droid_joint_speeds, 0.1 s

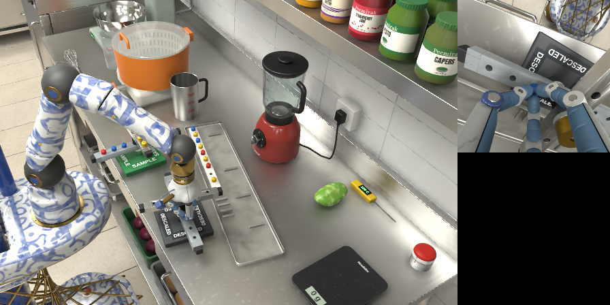R joints 45 17 2 106 1 57 -123, 376 -282 99, 3 2 -100, 18 98 3, 7, tips 0 -11 147, 10 6 147, -10 6 147. Torso joints 522. Base. Camera 27 -1113 1107, 38 65 -65, 87 -49 2

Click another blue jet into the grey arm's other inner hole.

[0.00, 0.05, 0.00, 0.04, 0.00, -0.09, 0.00, 1.00, 0.000, 0.000, 0.000, 0.000, 0.000, 0.000, 0.000, 0.000, 0.000, -0.001, 0.000, 0.000, 0.00]
